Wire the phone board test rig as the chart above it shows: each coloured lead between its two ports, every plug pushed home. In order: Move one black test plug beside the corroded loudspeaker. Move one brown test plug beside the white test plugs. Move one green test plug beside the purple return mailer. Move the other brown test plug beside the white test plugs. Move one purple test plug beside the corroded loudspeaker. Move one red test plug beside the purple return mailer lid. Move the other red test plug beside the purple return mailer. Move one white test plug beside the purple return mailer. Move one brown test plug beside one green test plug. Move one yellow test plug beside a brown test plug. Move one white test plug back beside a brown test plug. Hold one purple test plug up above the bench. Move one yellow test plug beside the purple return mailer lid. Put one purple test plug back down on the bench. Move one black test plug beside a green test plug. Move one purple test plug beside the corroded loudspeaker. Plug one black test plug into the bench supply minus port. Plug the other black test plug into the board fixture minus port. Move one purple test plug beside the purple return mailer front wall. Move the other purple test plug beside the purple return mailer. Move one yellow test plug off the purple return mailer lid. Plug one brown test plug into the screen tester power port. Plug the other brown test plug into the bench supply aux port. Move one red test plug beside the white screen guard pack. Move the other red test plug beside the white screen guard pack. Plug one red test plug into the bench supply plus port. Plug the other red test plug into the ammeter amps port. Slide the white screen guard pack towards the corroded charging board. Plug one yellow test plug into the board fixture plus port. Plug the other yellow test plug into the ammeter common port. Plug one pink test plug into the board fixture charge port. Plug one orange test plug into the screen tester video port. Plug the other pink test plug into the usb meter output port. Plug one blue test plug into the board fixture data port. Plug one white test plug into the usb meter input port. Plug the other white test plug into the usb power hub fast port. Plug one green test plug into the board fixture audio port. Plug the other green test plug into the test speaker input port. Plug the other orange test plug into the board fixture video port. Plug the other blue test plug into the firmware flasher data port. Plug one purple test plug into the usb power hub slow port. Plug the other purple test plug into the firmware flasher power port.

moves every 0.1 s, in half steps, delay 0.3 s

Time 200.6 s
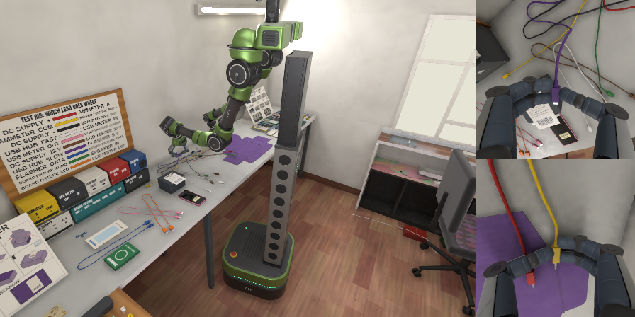C530 R452743715482597516421477557004t500489626i512510631m488511631e502635671 L410704598481598508592515536008t500513628i512488631m488488631e480649545

R502494498t500492504i500507500m500507500 L502496500497448494500
R502482496t500491504i500508500m500507500 L502496500497432492500
R504464497t500491504i500507500m500506500 L502494498497422490500
R504438497t500492503i500503500m500503500 L504494499499416490500
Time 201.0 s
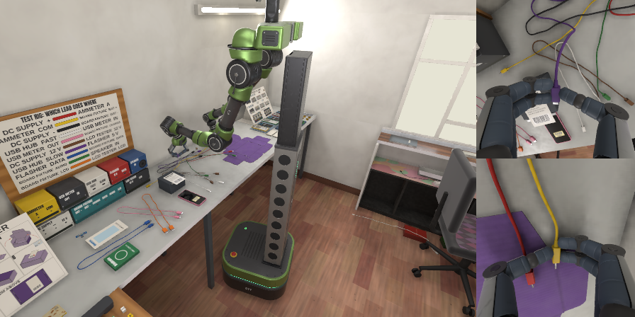C530 R452743716482597516421476557005t500489626i512511630m488512630e502635671 L410704598481598505589515544008t500513628i512488631m488488631e481649545

R505416495500496502500t500497501m500501500 L502494496501412490500i500505497m500504498
R509412489500480500500t500501500 L502494496504412488500t500495498m500505498
R516422484498460498500 L502496496505412489500t500494497i500506496m500505497
R523444479499438496500 L502494498505412489500m500506497
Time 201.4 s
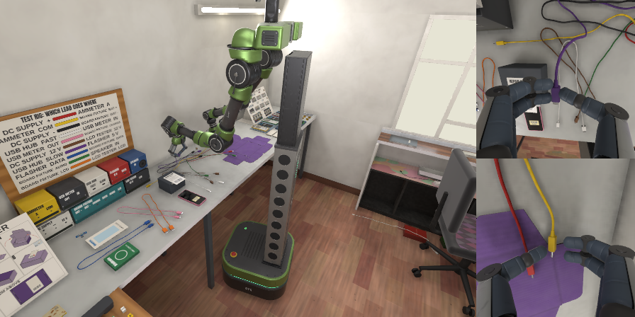C530 R452736716482597515421477557023t500479630i512519630m488519630e506639667 L410703598487599495560512579008t500513628i512488631m488488631e482650544

R527464475499424494500 L502496498505412491500t500493497i500507496
R530476474499416494500 L504496499507416491500
R530482472499414494500 L516500502507424493500
R530484472501412494500 L547508514506446497500
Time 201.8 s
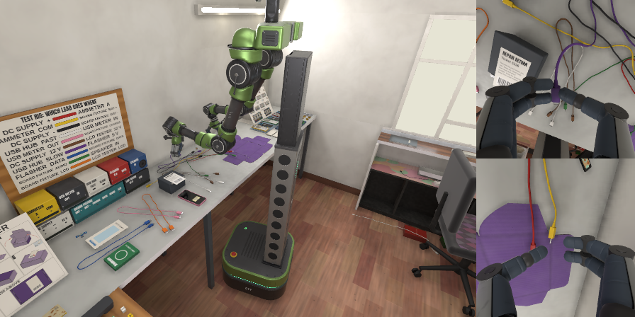C530 R454725713480597511410477537021t500480630i512519630m488519630e513644661 L410703597496600493515507599007t500513628i512488631m488488631e485651542

R530484472501412494500 L579520530502470498500t500495498i500506497m500505498
R530484472503412492500 L599528547t500496498i500505497m500504498
R530484472503412492500 L603532562500496500500
R530486472503412492500 L597536573
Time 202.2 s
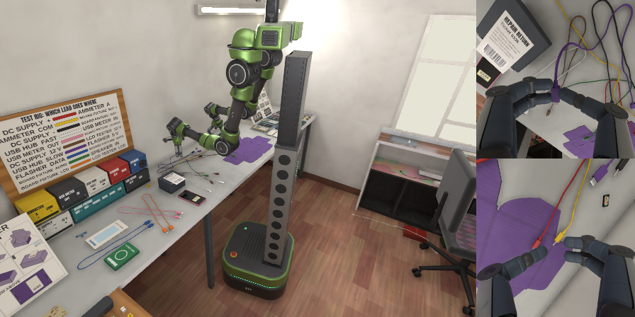C530 R459722709480598500402480491021t500480630i512519630m488519630e519648655 L414703599503600496476504597007t500512628i512488631m488488631e490652540

R530484472503412494500 L590538584
R528484471505412495500 L579542593502498500500
R528484469504412497500 L570546598
R528486469506412497500 L559548602i500506497m500505498
